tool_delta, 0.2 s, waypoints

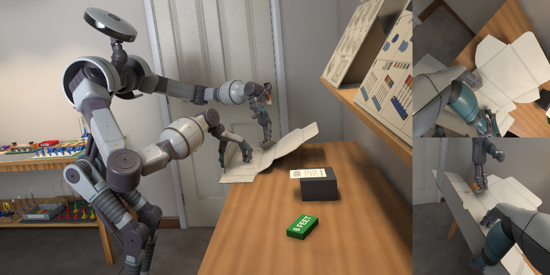R 67 472 1470, -2 100 4, 94 1 33, 93, tips 22 3 153, 30 115 155, 6 117 153. L 223 367 1608, -32 32 -89, -40 -90 -18, 119, tips 21 14 152, 30 -128 154, 6 -130 154. Base. Camera 495, -3 23 97, 99 13 0

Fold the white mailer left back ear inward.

R499498510504502501502t500498500i500502500m500499501 L505490515500500500500t500500500i500496499m500499500 B500500500
